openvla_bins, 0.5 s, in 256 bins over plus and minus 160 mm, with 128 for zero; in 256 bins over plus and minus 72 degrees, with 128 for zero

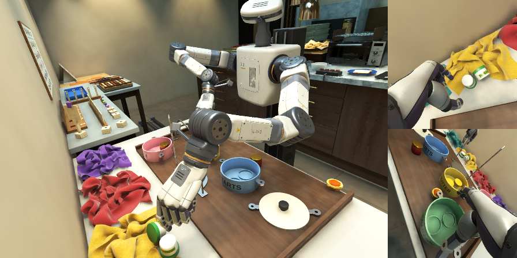R 77 -30 989, 10 92 39, -32 40 -86, 96, tips 15 -34 109, 21 126 110, 4 126 112, -12 126 109, -29 120 89. L -32 202 471, 10 89 44, 73 -37 58, 34, tips 15 -12 124, 16 -79 125, 6 -44 74, -10 -40 66, -21 -39 60. Base. Camera 488, -10 -90 -43

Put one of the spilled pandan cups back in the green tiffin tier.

115 91 112 128 128 128 255 128 128 128 128 127 129 128 128 128 128 128 128 128 129 127 106 159 139 128 128 128 89 128 128 128 128 126 128 128 128 129 128 128 129 128 128 128 128 128 128
